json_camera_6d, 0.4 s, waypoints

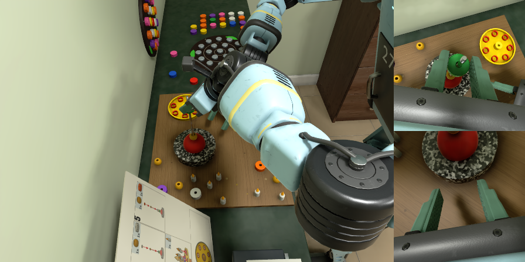R 67 -30 863, -44 85 29, -69 -53 50, 48. L -22 -69 721, -52 22 83, 52 -68 51, 29. Base. Camera 1535, -8 -64 -77
{"right": {"position": [0.067, -0.030, 0.863], "rotation": [-0.584, -0.017, -0.812, -0.686, -0.525, 0.504], "gripper": 0.048}, "left": {"position": [-0.022, -0.069, 0.721], "rotation": [-0.676, -0.697, -0.240, 0.524, -0.683, 0.509], "gripper": 0.029}, "base": [0.000, 0.000, 0.000]}

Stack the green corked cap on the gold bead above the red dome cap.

{"right": {"position": [0.066, -0.030, 0.862], "rotation": [-0.583, -0.017, -0.812, -0.686, -0.525, 0.504], "gripper": 0.048}, "left": {"position": [-0.016, -0.016, 0.783], "rotation": [-0.682, -0.692, -0.235, 0.518, -0.684, 0.513], "gripper": 0.000}, "base": [0.000, 0.000, 0.000]}
